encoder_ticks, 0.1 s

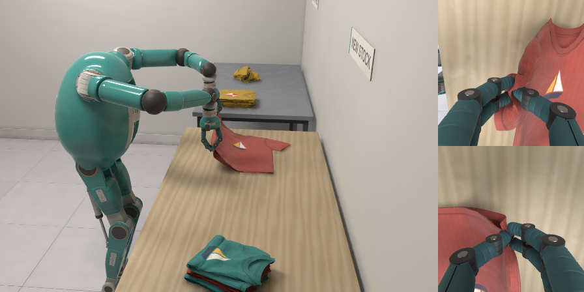R joints 84 50 -76 90 -95 81 58, 510 -160 108, 6 -1 -100, -100 1 -6, 0, tips 0 -8 145, 12 3 147, -12 4 146. L joints 82 51 -68 98 -97 89 64, 485 147 144, 8 2 -100, 100 1 8, 0, tips 0 11 145, 12 -3 147, -12 -4 146. Torso joints 486. Base. Camera 684 -2121 945, -7 92 -39, 100 8 1
3003,2619,1182,3073,969,2968,2707,0,0,-8,145,12,3,147,-12,4,146,2981,2627,1280,3160,943,3062,2773,0,0,11,145,12,-3,147,-12,-4,146,486,0,0,2048

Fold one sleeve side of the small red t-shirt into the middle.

3026,2636,1197,3097,990,2996,2717,0,0,15,132,12,-15,137,-12,-13,138,3008,2641,1298,3172,970,3090,2777,0,0,-12,134,12,16,137,-12,12,138,486,0,0,2048
